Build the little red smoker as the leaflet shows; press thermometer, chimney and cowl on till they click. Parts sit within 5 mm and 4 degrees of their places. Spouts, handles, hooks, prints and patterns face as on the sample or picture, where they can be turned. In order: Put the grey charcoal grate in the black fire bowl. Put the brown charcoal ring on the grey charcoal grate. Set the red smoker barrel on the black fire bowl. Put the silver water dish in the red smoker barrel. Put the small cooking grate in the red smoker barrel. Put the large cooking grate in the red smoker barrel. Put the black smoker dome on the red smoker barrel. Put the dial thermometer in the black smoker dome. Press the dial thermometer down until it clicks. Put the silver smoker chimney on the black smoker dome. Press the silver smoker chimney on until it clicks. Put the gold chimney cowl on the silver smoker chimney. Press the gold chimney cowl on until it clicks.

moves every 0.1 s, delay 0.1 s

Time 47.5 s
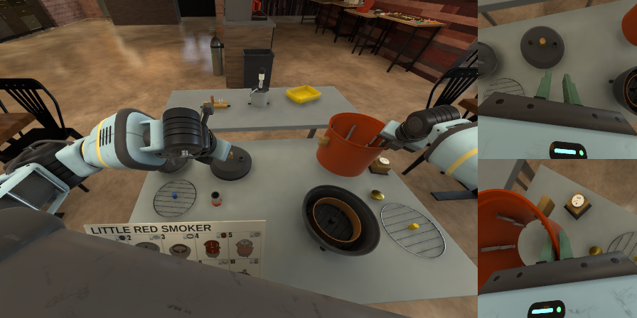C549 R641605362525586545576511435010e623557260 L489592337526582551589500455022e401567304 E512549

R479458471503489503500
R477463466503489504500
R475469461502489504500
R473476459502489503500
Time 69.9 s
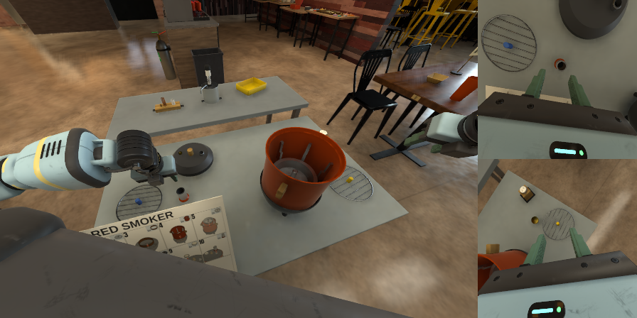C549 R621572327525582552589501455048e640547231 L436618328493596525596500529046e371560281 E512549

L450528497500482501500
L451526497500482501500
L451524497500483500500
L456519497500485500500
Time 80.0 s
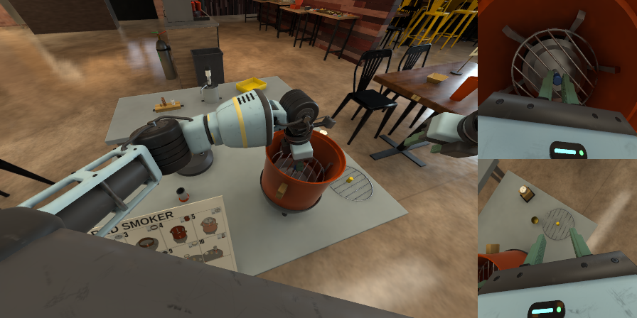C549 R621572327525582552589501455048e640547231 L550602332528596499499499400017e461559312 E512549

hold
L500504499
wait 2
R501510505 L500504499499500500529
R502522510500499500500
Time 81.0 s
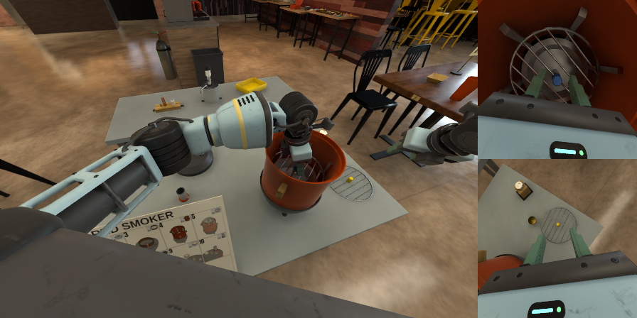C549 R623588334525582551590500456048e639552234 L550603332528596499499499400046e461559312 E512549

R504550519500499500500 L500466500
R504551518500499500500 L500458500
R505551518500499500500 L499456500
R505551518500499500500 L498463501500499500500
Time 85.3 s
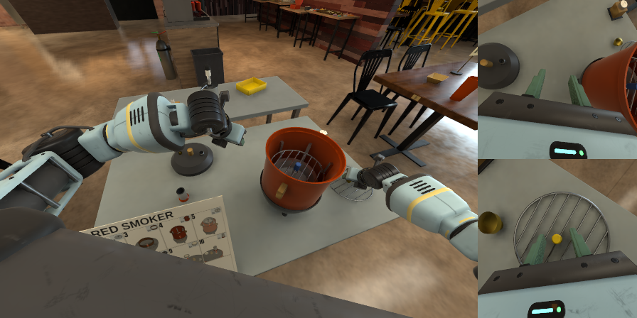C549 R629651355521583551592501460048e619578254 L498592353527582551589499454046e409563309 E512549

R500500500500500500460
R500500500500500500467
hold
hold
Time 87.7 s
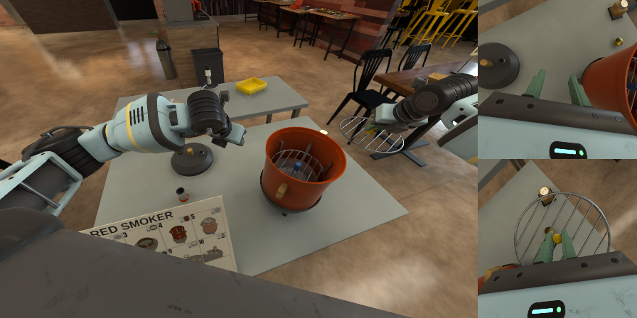C549 R615583363510584554598500481017e625551258 L498592352527582551589500454046e409563309 E512549

R456470494500495500500
R452477490500495500500
R450485486500494500500
R450491482500494500500
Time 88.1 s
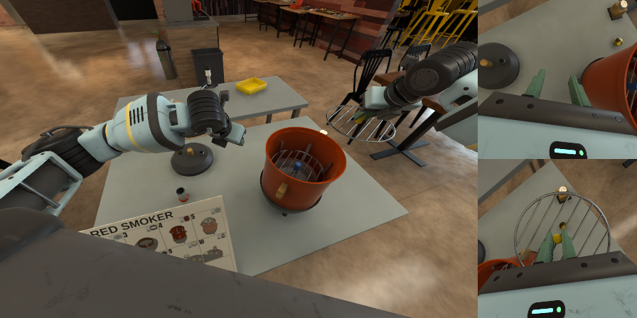C549 R596572360507583555599500489017e623547261 L498592352527582551589499454046e409563309 E512549

R450496479500495500500e497497503
R451500477500495501500e496498504
R452503475500495501500e495501505
R452506474499495500500e494503507
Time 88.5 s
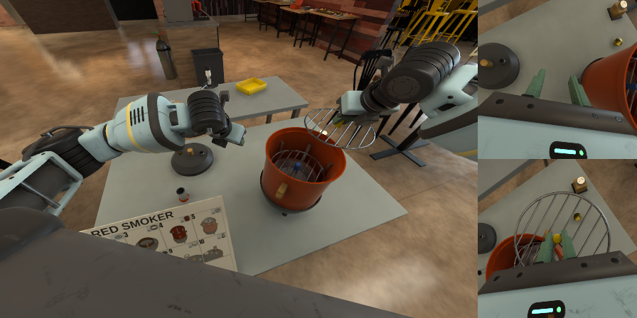C549 R574571351502583555600500497017e622546263 L498592353527582551589499454046e409563310 E512549

R454506474499495500500
R456507474500495500500
R464507477500496500500
R472506482500497501500
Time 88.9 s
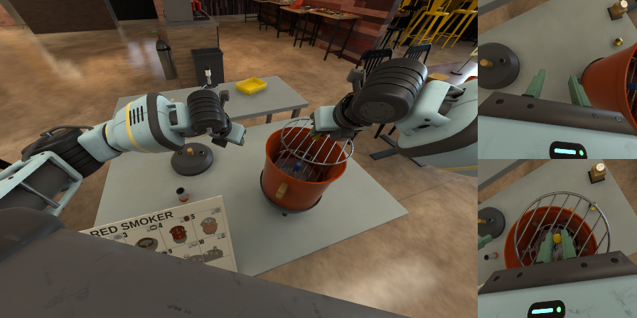C549 R555573339499583555600499504017e619547266 L498592352527582551589499454046e409563309 E512549

R481504488500498501500
R490502493
R496500496
R498500498
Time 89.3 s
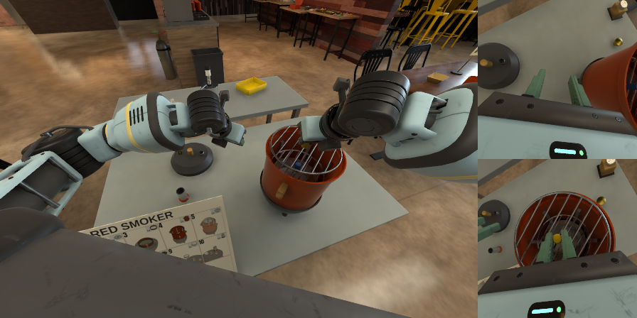C549 R548575335497583555600500506017e616548269 L498592352527582551589499454046e409563309 E512549

R499500500500499500500
hold
hold
hold
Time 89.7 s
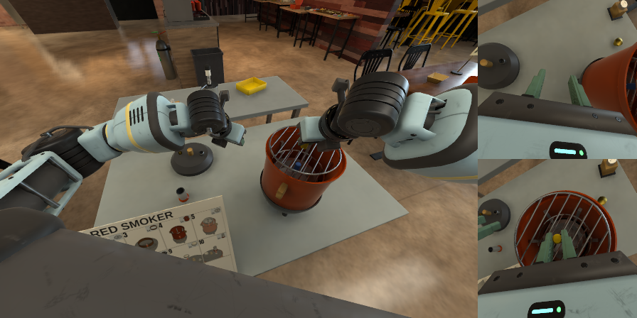C549 R548575335497583555600500507017e616549269 L498592352527582551589499454046e409563309 E512549

R502505498
R503511497
R503510498
R501505499
hold
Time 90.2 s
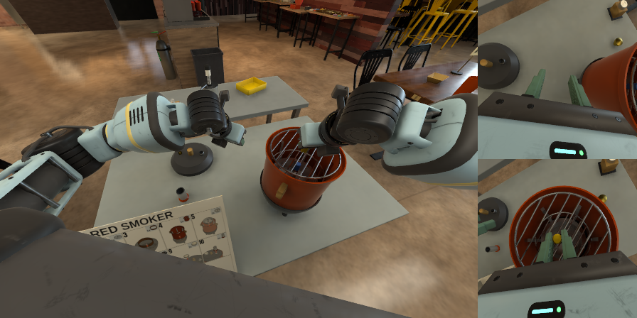C549 R549579334497583555600500507017e617550267 L498592352527582551589499454046e409563309 E512549

R499501500
hold
hold
hold
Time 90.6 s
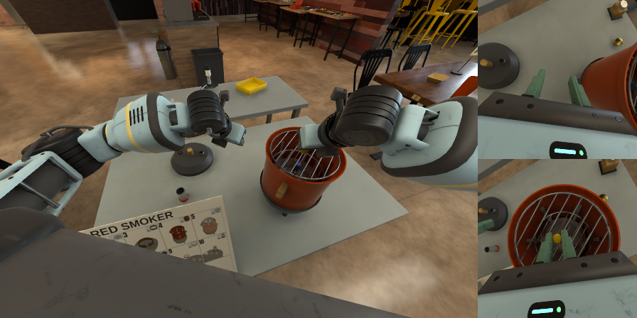C549 R549580334497583555600500507017e617551267 L498592352527582551589499454046e409563309 E512549

R500506499501501501500
R500513499
R500516499
R500514500
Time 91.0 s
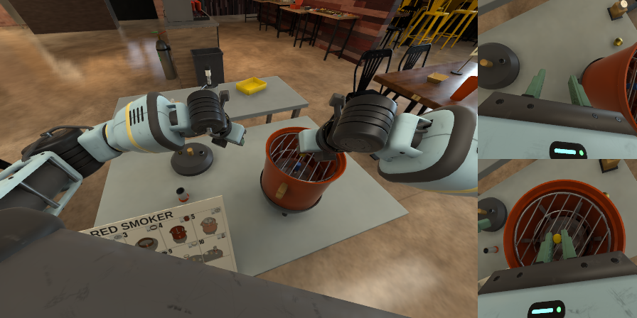C549 R549583334497583556600500506017e617553267 L498592352527582551589499454046e409563309 E512549

R500513499
R500510499
R500508499
R500505500
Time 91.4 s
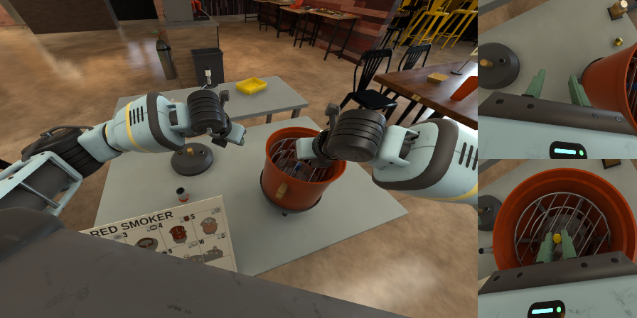C549 R549589334497583556600500506017e617556266 L498592352527582551589499454046e409563309 E512549

hold
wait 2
R500503500500500501529 L493504504500503500506
L485509509499507501500
L475515514498510501500
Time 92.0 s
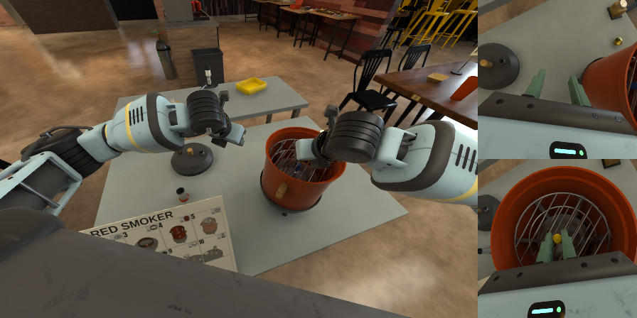C549 R549590334497583556600500505019e617556266 L497592353528582550588500453050e408563309 E512549

R499498500 L468519518499511501500
R500489500500500500500 L463522521499511501500e470499484
R501479500 L460523523499512501500e473498484
R504471500500501500500 L459523523499512501500e478499486
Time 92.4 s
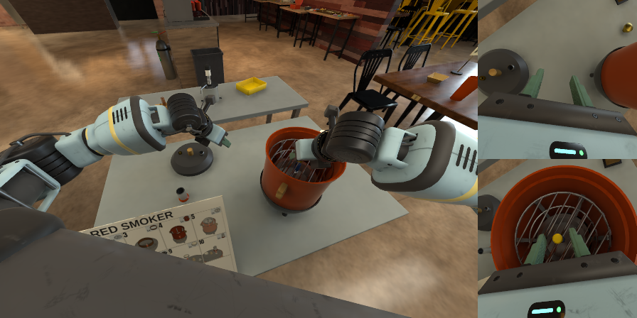C549 R549588334497583556600500505046e617556266 L484600360533584544580500439052e397564303 E512549

R509468499 L460525522499512501500
R522472497500503500500 L460524523499512501500
R535480496500505500500 L459523523499512501500
R544487496500507500500 L460524522499511501500
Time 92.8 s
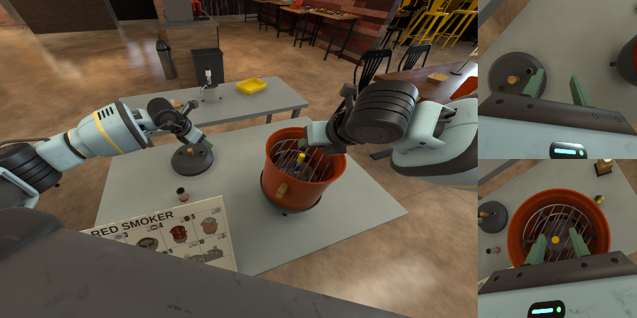C549 R554576333498583556600500503046e620549265 L467611371539585535567500426052e389564298 E512549

R550490496500508500500 L460524522500511502500
R552495495500508500500 L462524521500512502500
R552500494500508500500 L465522519500511502500
R552508495501508499500 L472518515500509501500
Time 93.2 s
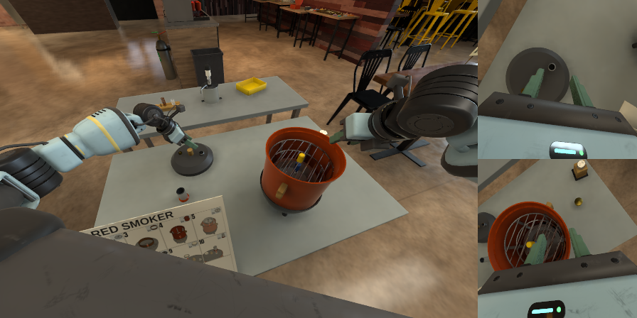C549 R574572331504583556600501492046e630548253 L449621380543586527554500416052e389566298 E512549

R550514495501509499500 L480513511500506501500
R547522495500509500500e514503470 L488508507500504501500
R544528495500509500500 L494503504
R539534495500509500500 L498501501
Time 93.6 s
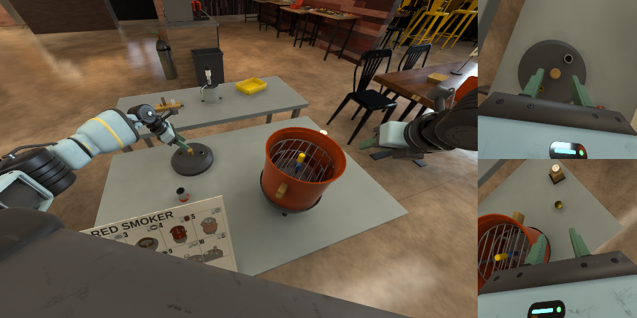C549 R596577329511582556598501480046e637549239 L440627385545587523545500411052e394568300 E512549

R535538496500509500500 L499500501
R531541496501509499500
R527543496501509499500
R523542497500508500500
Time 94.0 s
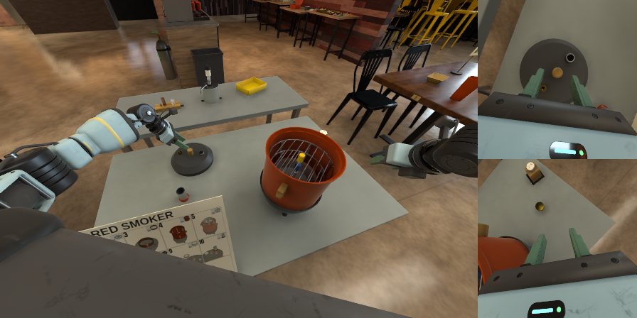C549 R611593327519582554594500466046e639553230 L439627386544587522545500411052e394568300 E512549

R519537498500507500500
R515528498500506500500
R510518498501505500500
R505509499
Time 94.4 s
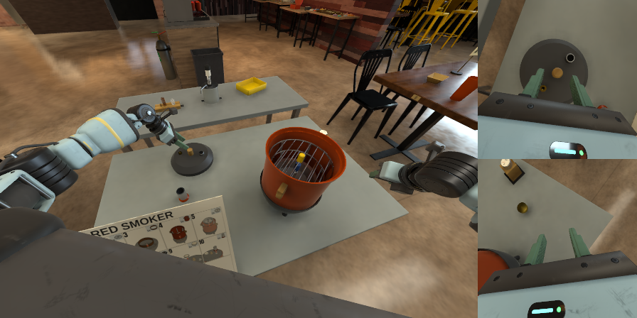C549 R620609326525582552590501456046e639558228 L439627386544587523545500411052e394568300 E512549

hold
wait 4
R499499500
hold
hold
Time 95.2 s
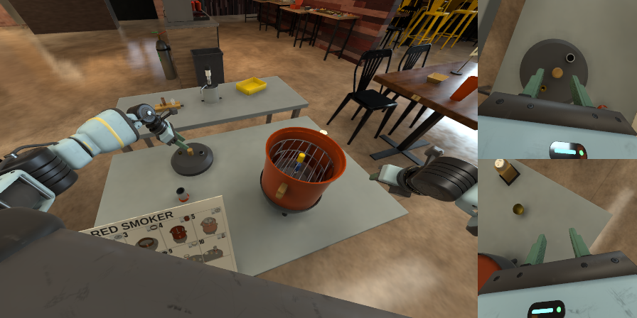C549 R621611326526582552589501454046e639558228 L439627386544587523545500411052e394568300 E512549

hold
L503510501500501500500
L506519501
L508524501
L508523502
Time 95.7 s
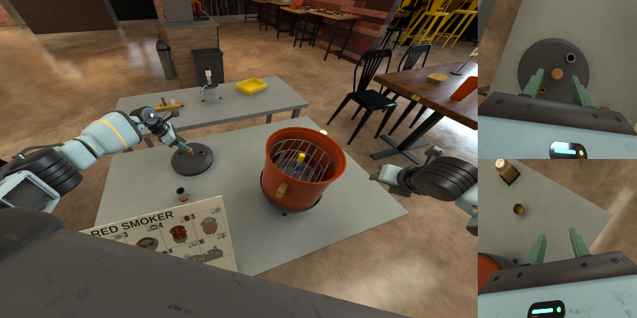C549 R621611326526582552589501454046e639558228 L441631386545587522544500410052e396570301 E512549

L506521502
L505517502500500499500
L503510502
L501505501
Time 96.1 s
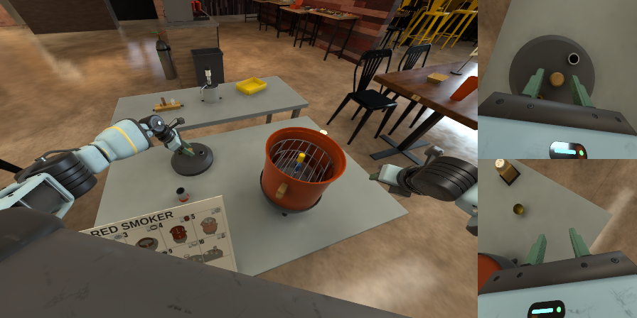C549 R621611326526582552589501454046e639558228 L444640387545586522544500410052e402574302 E512549

L501502500
L500502500
L500501500
hold
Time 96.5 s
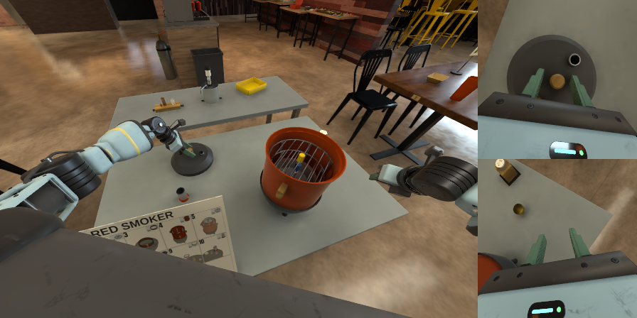C549 R621611326526582552589501454046e639558228 L444642387545586522544500410052e403575302 E512549

hold
hold
L500500500500500500460
L500500500500500500460
L500500500500500500460
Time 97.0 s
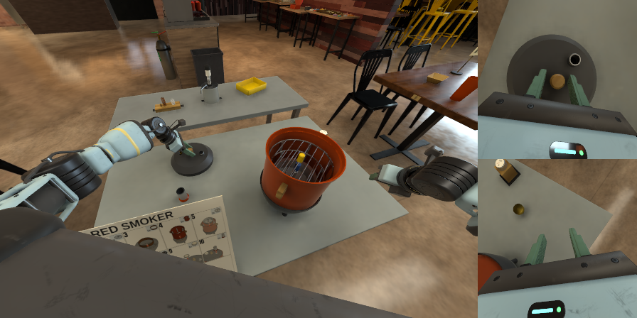C549 R621611326526582552589501454046e639558228 L444642387545586522544500410036e403575302 E512549

L500500500500500500471
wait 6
L500495499
L501486499500499500500
R500500500 L504472499500498500500
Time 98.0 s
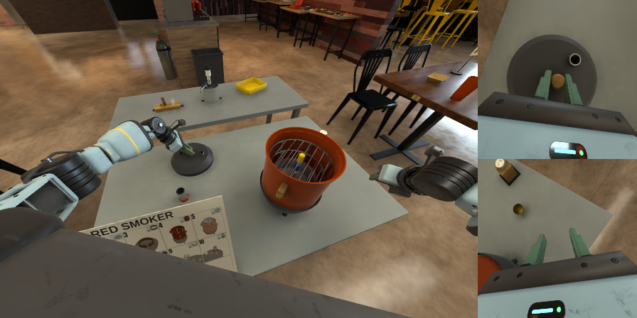C549 R621611326526582552589501454046e639558227 L444642387545586522544500410025e402575302 E512549

L508457498501495500500
L511447494501493500500
L514445491501493499500
L517444491501493499500
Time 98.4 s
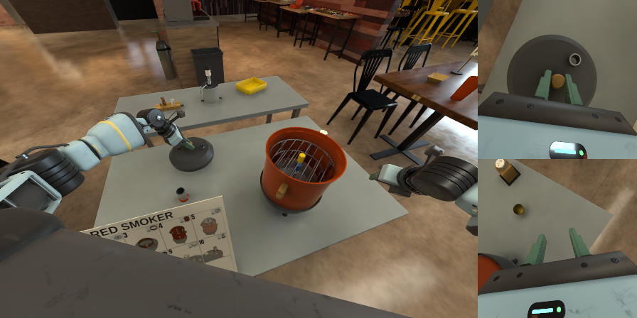C549 R621611326526582552589501454046e639558227 L447628385542587525551500414025e395569300 E512549

L519447489500492499500
L521448488500492499500e493479501
L523449487501492499500e496480503
L525451486501492499500e499482504
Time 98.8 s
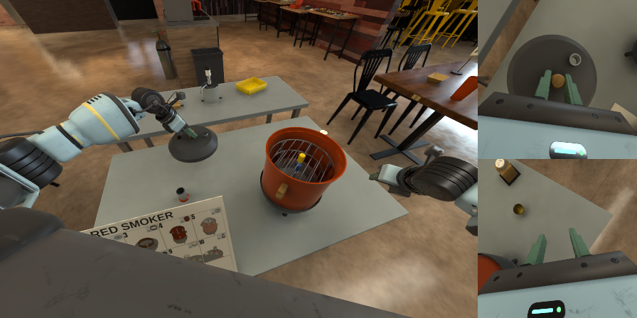C549 R621612326526582552589501454046e639558227 L455607381539587530561500421025e390561300 E512549

L527454483500492499500e503484506
L529454483501492499500e507484508
L531456481501492500500e511484510
L533459480500492500500e515485511
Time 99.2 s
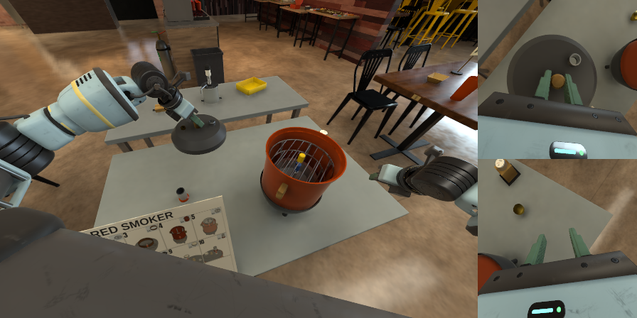C549 R621611326526582552589501454046e639558227 L466588374535587535571500429025e391553302 E512549

L535462479500492499500e518485512
L537464478501492499500e522486513
L538468476500492499500e526485514
L539469475500492499500e530483514
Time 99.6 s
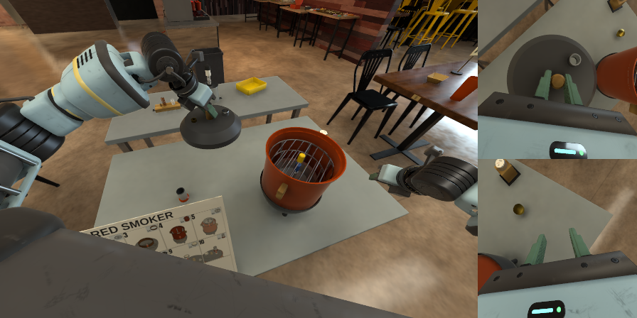C549 R621612326526582552589501454046e639558228 L481573365530587540580501439025e399547308 E512549

L540474474500491500500e532484513
L542477474501491500500e538484513
L543480474501492500500e540486511
L543483472500492499500e541485508
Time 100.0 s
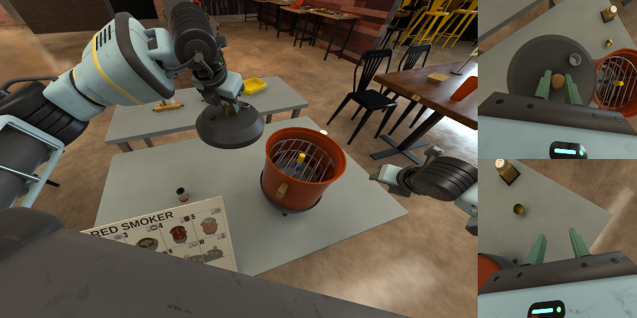C549 R621612326526582552589501454046e639558228 L498563355524587544587501451025e414540314 E512549

L543486472500491499500e544486506
L544492471500491500500e547489504
L545496471500492500500e549491501
R500498500500500500500 L544497471501492500500e548489497
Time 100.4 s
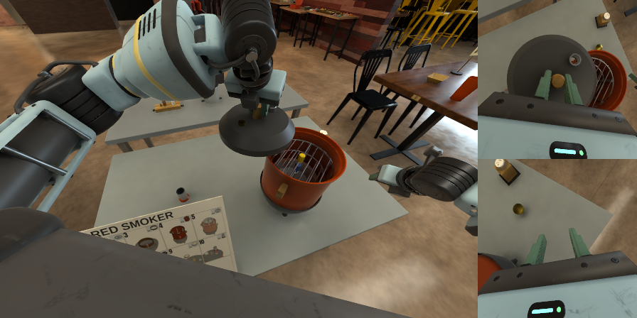C549 R621612326526582551589501454046e639558228 L517559343517587546593500464025e434535316 E512549

L543501471501492500500e547482493
L542507472500492500500e545486491
Re501498500 L539510475500492500500e545495489
L532510478500493500500e539501489
